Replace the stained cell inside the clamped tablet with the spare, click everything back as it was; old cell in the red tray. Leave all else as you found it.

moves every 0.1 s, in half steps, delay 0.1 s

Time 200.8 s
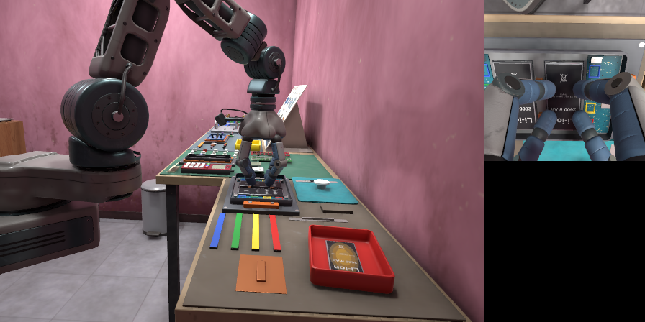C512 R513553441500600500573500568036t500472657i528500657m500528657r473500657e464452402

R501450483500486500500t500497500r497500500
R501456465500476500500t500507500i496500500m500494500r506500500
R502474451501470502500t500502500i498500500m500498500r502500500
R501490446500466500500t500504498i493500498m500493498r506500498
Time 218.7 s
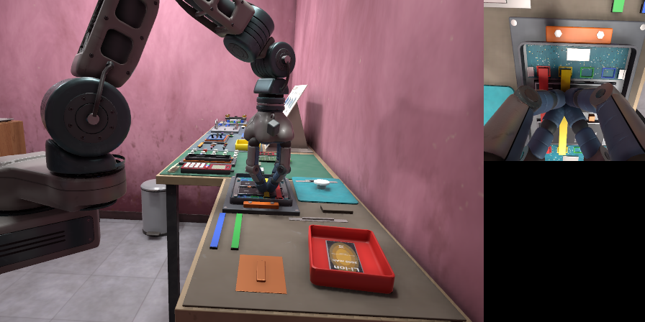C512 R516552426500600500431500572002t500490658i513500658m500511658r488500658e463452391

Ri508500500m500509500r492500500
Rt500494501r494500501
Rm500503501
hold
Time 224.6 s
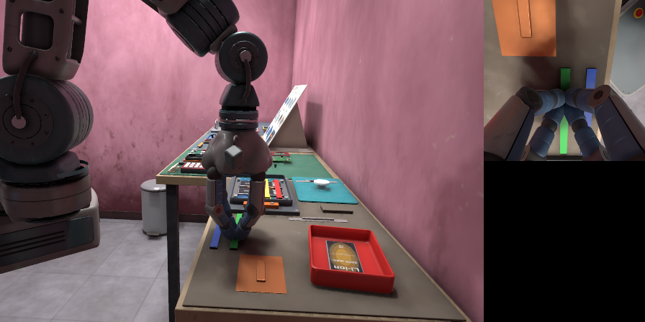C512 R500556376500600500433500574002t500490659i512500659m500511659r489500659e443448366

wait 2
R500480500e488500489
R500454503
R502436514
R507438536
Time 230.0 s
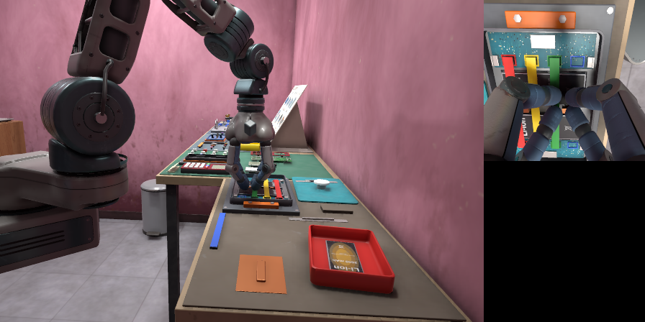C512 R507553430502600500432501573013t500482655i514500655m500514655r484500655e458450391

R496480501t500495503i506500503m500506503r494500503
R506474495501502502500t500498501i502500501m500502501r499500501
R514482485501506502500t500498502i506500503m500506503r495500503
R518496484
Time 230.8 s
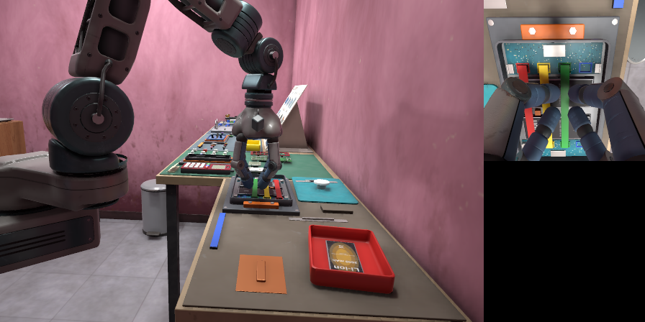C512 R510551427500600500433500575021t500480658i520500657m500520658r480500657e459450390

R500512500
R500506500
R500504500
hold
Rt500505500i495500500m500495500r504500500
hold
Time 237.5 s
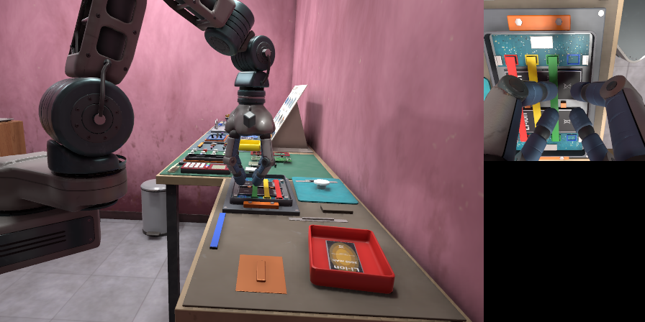C512 R506547428500600500433500575029t500475658i524500658m500523658r476500658e455449388

R476488407t500504499i497500500m500498500r503500499
R471498396t500502499i498500499m500497499r504500499
R471500393t500503499i496500498m500495498r505500498
R471500393t500499500i499500500m500499500r501500500
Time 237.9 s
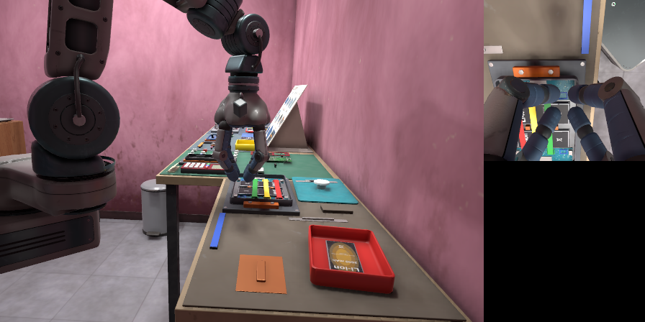C512 R501543410500600500433500575021t500479657i520500657m500519656r481500656e445447376

R470500391t500502500i495500499m500496499r504500499
R470500394t500502500i496500499m500497499r503500499
R472504403t500503499
R480518430t500498501i505500502m500505502r495500502
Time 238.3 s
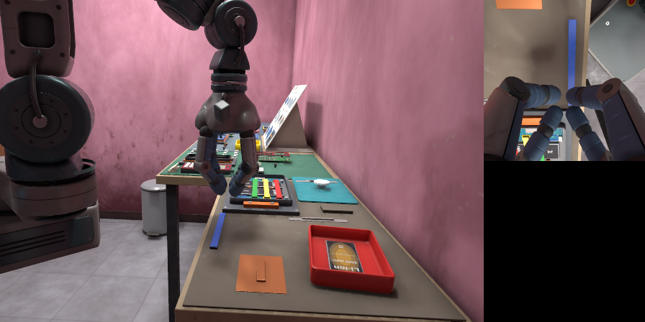C512 R495543387500600500433500575015t500482656i515500655m500515655r485500655e433447365

R489528459m500506503
R497522484
Rt500499501
hold
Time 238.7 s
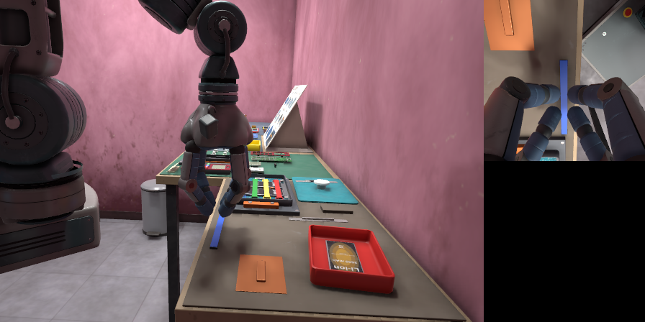C512 R492547377500600500433500575020t500480657i519500657m500519657r481500657e430447363

R501500502500498500500
hold
hold
R500518500
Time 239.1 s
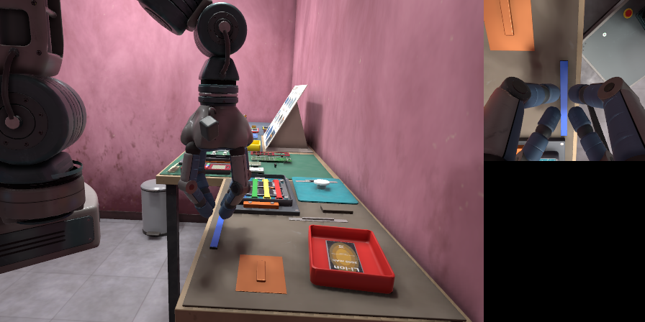C512 R492547377500600500433500574021t500479658i520500657m500520657r480500657e430447363

R500536500
R500542500
R500538500
R500526500
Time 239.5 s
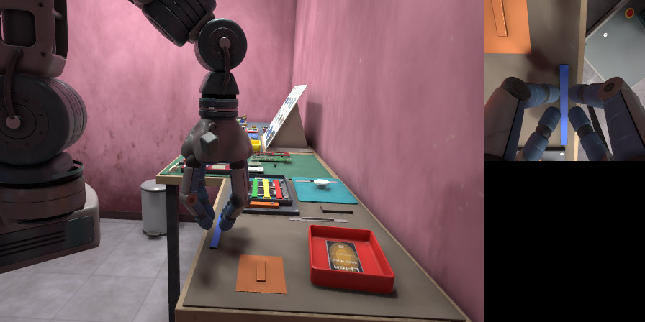C512 R492553377500600500433500574021t500479658i520500657m500520658r480500657e434447364

R500512500
R500504500
hold
hold
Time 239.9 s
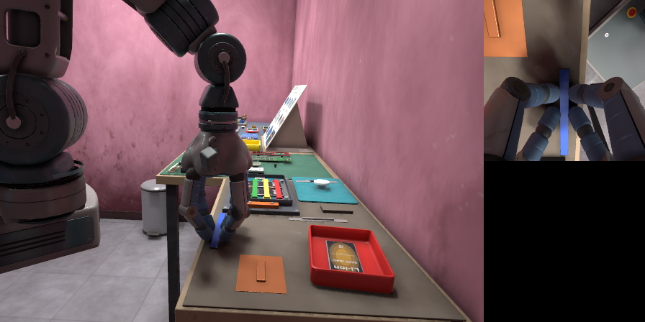C512 R492557377500600500433500574021t500479658i520500657m500520658r480500657e437447365

Rt500505500i496500500m500495500r504500500
hold
Rt500505500i496500500m500495500r504500500
Rt500505500i496500500m500495500r504500500
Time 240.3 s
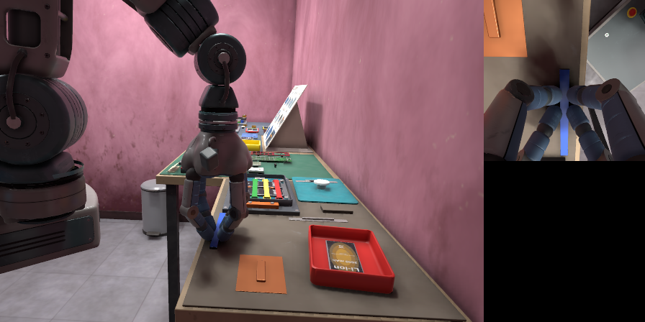C512 R492557377500600500433500574014t500484658i517500657m500516658r483500657e437447365

Rt500506500i496500500m500495500r504500500
Rt500506499i495500500m500494499r505500500
Rt500507499i495500500m500493499r505500500
Rt500507499i495500500m500493499r505500500
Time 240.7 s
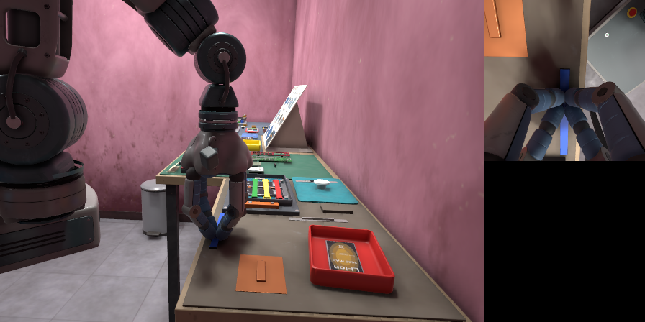C512 R492557377500600500433500574006t500488658i513500658m500513659r487500658e436447365

Ri494500500m500493499r506500500
Ri493500499m500493498r507500499
Rt500508496i492500496m500490495r508500496
Rt500511495i488500494m500486493r512500494
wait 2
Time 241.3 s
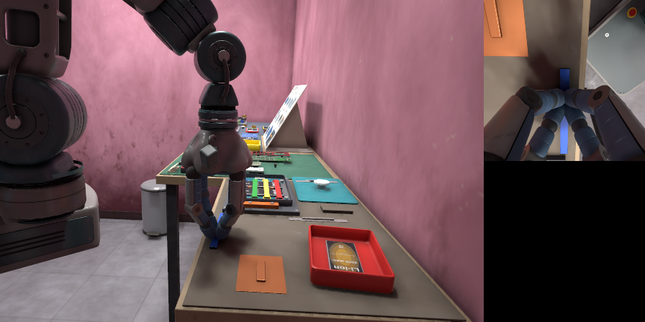C512 R492556377500600500433500574002t500490659i511500659m500511659r489500659e436447365

R500480500
R500454503
R503436516
R507438536
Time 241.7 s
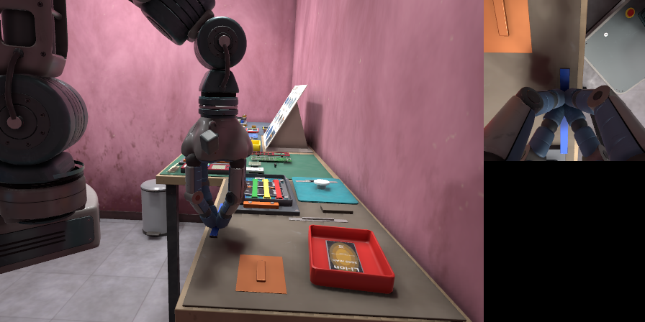C512 R492550377500600500433500574002t500490660i511500659m500511659r489500659e433447364

R516460565
R522484590
R525498605
R524502611
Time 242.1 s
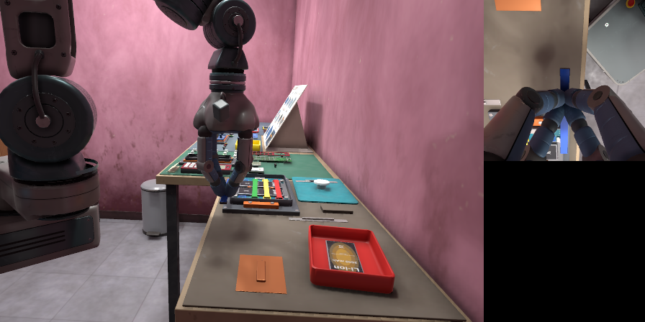C512 R495543392500600500433500574002t500490660i511500659m500511659r489500659e434447367

R524502611
R525502608
R524504604
R520510594e549510550
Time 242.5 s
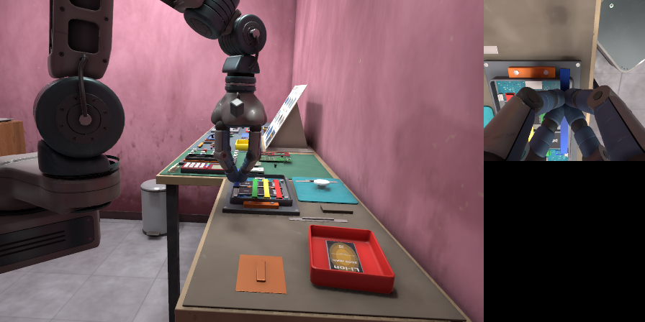C512 R501543416500600500433500574002t500490660i511500659m500511659r489500659e445447378

R514526562
R507538526
R502528509
hold
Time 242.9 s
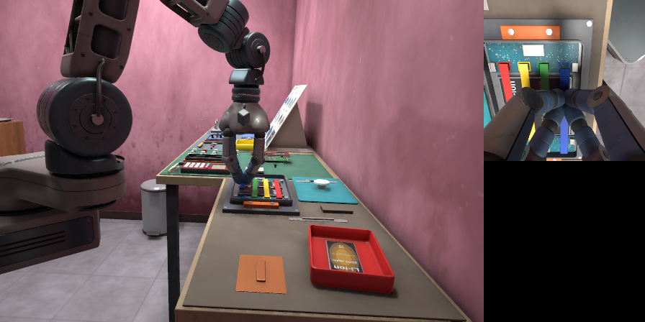C512 R503549427499600500433500574002t500490660i511500659m500511659r489500659e454449387

hold
R500500497
hold
hold
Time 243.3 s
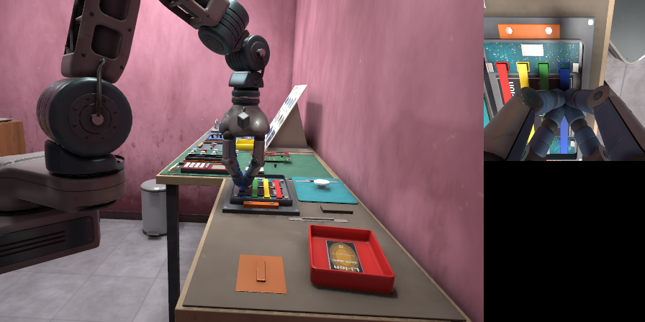C512 R503549427500600500433500574002t500490660i511500659m500511659r489500659e454449387

R500508500
R500516500
R502516499
R502510499
R500506500
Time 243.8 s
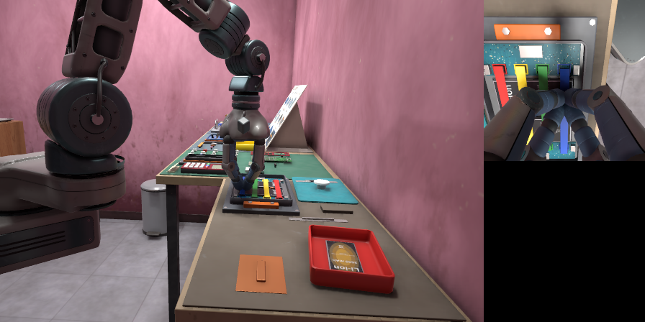C512 R503552427500600500433500574002t500490660i511500659m500511659r489500659e455449388

hold
hold
Rr511500494
Rt500505496i493500495m500493495r506500495
Rt500496497i502500497m500502497r497500497
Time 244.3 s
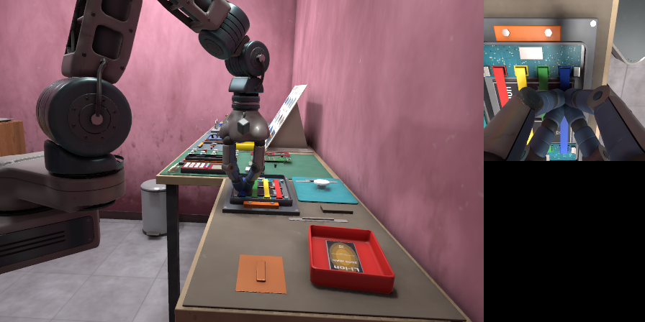C512 R503552427500600500433500574002t500490660i511500659m500511659r489500659e455449388

Rt500490498i508500498m500509498r491500498
Ri509500499m500509499
Rt500493500m500508500
Rt500496501r497500501
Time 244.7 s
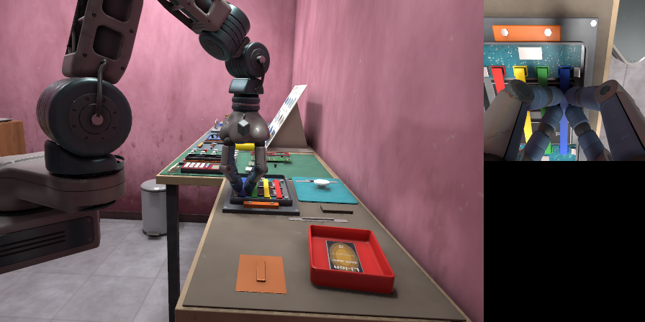C512 R503553427500600500433500574015t500483657i517500657m500517657r482500657e456450388

Rt500497501
R498500501i502500501m500502501
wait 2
R500494500m500502501
R501488502t500492500i509500501m500509501r494500500
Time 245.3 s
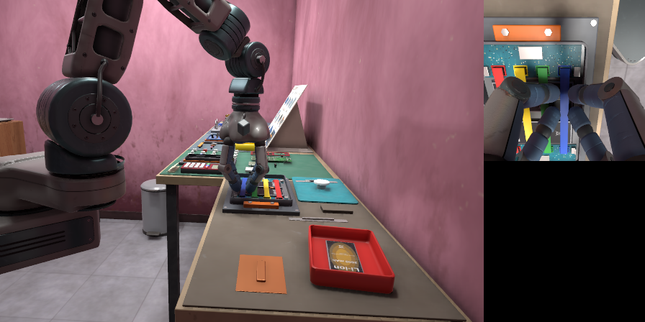C512 R503552427500600500433500574021t500479658i519500657m500519657r480500658e455450388

R510488505i509500501m500509501r493500500
R519492510t500496500i506500500m500506500
R523498514i502500500
R523502514
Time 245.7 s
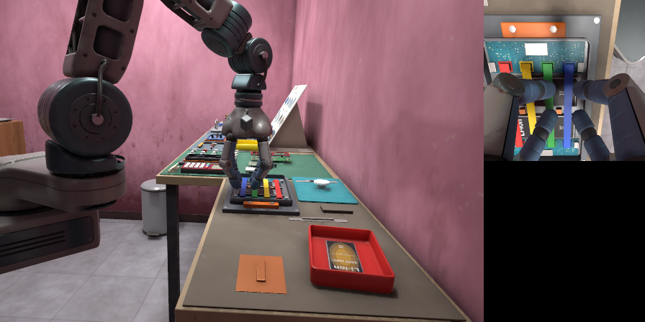C512 R505550428500600500433500574037t500472658i528500658m500528658r474500658e456450389

R514506507
R504506502
R498508501
R498510501
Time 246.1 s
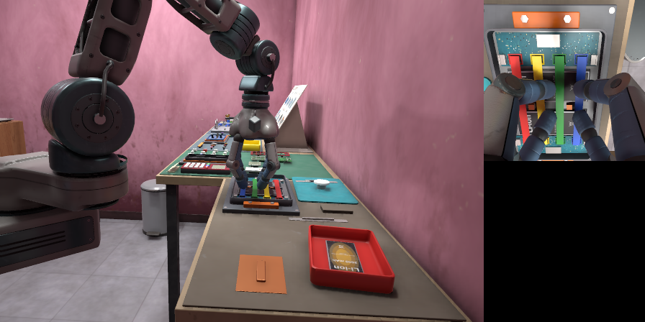C512 R508551430500600500433500574036t500473658i528500658m500528658r473500658e459451391

R500512500
R500516500
R500520500m500499500
R500524500
